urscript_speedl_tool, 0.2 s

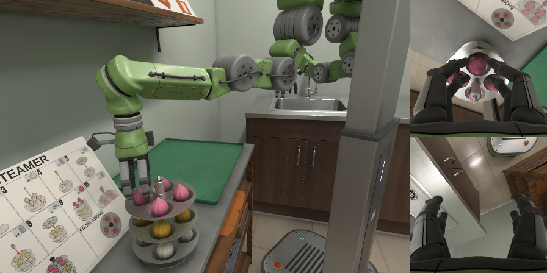R 465 278 1468, 0 100 0, -73 0 -68, 126, tips 18 -74 147, 18 74 147, -18 74 147, -18 -74 147. L -173 303 516, 0 100 0, -18 0 98, 32, tips 19 24 147, 18 -24 146, -18 -24 147, -18 24 147. Base. Camera 490, -2 33 94, 100 5 0

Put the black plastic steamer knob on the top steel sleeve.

speedl(in_tool([0.000, 0.000, 0.000, 0.00, 0.00, 0.00]), a=5) # right
rq_move(0) # right
set_thumb([0.000, 0.000, 0.000]) # right
set_index([0.000, 0.000, 0.000]) # right
set_middle([0.000, 0.000, 0.000]) # right
set_ring([0.000, 0.000, 0.000]) # right
speedl(in_tool([-0.002, -0.001, -0.081, 0.00, 0.00, 0.00]), a=5) # left
rq_move(188) # left
set_thumb([0.000, 0.000, 0.000]) # left
set_index([0.000, 0.000, 0.000]) # left
set_middle([0.000, 0.000, 0.000]) # left
set_ring([0.000, 0.000, 0.000]) # left
set_base([0.000, 0.000, 0.00])
